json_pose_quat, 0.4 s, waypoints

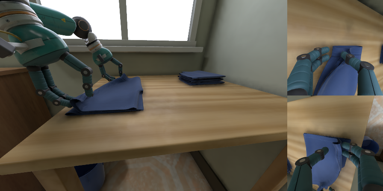R 361 231 815, 16 -34 -93, -37 85 -37, 33, tips 0 -26 145, 12 25 146, -12 25 147. L 649 278 805, 38 -34 -86, 27 -85 45, 29, tips 0 23 145, 12 -22 146, -12 -22 146. Base. Head 13 23. Camera 181 21 908, 90 21 -38, 23 -97 0
{"right": {"position": [0.361, 0.231, 0.815], "rotation": [0.044, -0.203, 0.960, -0.186], "gripper": 0.033, "thumb": [0.000, -0.026, 0.145], "index": [0.012, 0.025, 0.146], "middle": [-0.012, 0.025, 0.147]}, "left": {"position": [0.649, 0.278, 0.805], "rotation": [0.208, 0.948, 0.178, 0.163], "gripper": 0.029, "thumb": [0.000, 0.023, 0.145], "index": [0.012, -0.022, 0.146], "middle": [-0.012, -0.022, 0.146]}, "base": [0.000, 0.000, 0.000], "head": [0.228, 0.395]}

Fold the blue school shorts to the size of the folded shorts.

{"right": {"position": [0.359, 0.234, 0.817], "rotation": [0.040, -0.205, 0.963, -0.170], "gripper": 0.044, "thumb": [0.000, -0.031, 0.145], "index": [0.012, 0.030, 0.146], "middle": [-0.012, 0.031, 0.147]}, "left": {"position": [0.648, 0.281, 0.808], "rotation": [0.188, 0.953, 0.176, 0.163], "gripper": 0.042, "thumb": [0.000, 0.030, 0.145], "index": [0.012, -0.029, 0.146], "middle": [-0.012, -0.029, 0.146]}}
